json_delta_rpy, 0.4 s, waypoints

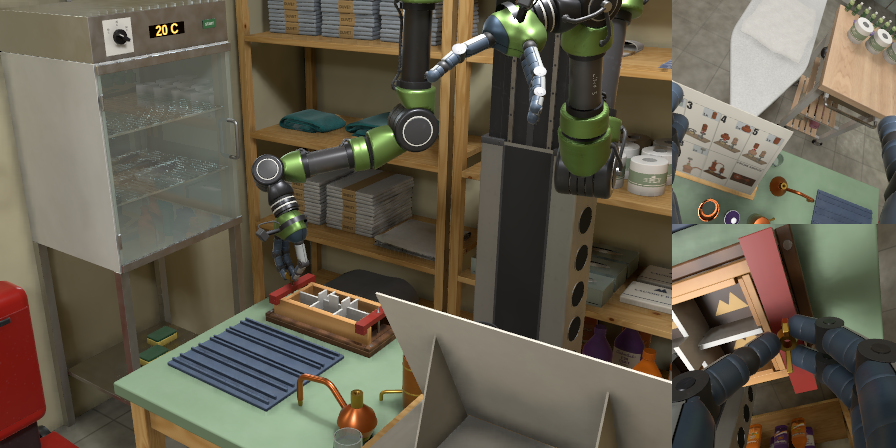R 341 -360 882, 0 0 -100, -12 -99 0, 4, tips 0 -11 145, 12 10 146, -12 11 146. L 547 253 1410, 80 10 -59, 31 -91 28, 126, tips 0 75 145, 12 -74 147, -12 -74 147. Base. Camera 1467 817 1626, -69 -63 -36, -67 74 -2

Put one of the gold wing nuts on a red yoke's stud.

{"right": {"position": {"x": 0.4, "y": -0.1, "z": -6.2}, "rotation": {"roll": 0.0, "pitch": 0.0, "yaw": -0.5}, "grip": 0.00, "thumb": {"thumb_x": 0.0, "thumb_y": 6.6, "thumb_z": -2.4}, "index": {"index_x": 0.0, "index_y": -3.7, "index_z": -1.5}, "middle": {"middle_x": 0.0, "middle_y": -5.1, "middle_z": -1.9}}, "left": {"position": {"x": 0.1, "y": 0.1, "z": -0.1}, "index": {"index_x": 0.0, "index_y": -0.1, "index_z": 0.0}, "middle": {"middle_x": 0.0, "middle_y": -0.1, "middle_z": 0.0}}, "base": {"forward": -0.1, "left": 0.0, "turn_left": 0.0}}
